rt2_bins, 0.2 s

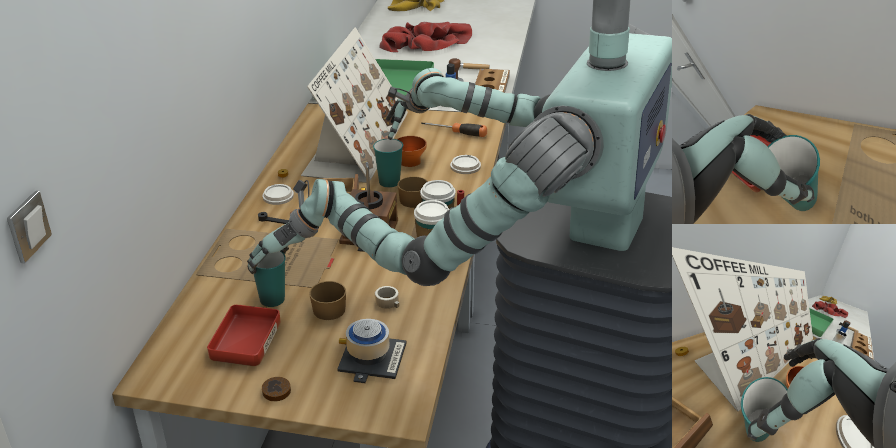R 598 -339 162, 45 22 -87, 44 -90 0, 81, tips 13 -11 103, 18 89 104, 4 89 105. L 619 221 109, 46 -19 -87, -38 -93 0, 68, tips 13 0 105, 18 -80 105, 4 -81 105. Base. Camera -322 1490 1182, 44 -72 -54, -87 -48 -6

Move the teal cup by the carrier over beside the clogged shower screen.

0 122 134 130 127 128 140 0 128 128 128 128 128 128 128 128 128 127 129 139 128 128 128 92 128 126 128 128 130 128 128 130 128 128 128 128
